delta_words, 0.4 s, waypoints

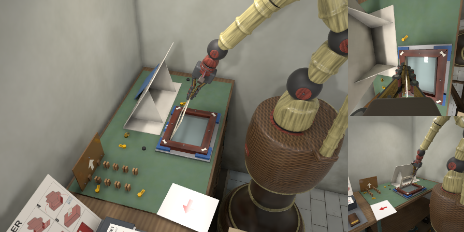R 56 859 1034, -36 93 11, 89 38 -26, 2. Base. Camera 1035, -2 69 72, 100 3 0

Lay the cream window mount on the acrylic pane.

R left 2 down 4 near 1 tipaway 0 open 24 B500500500
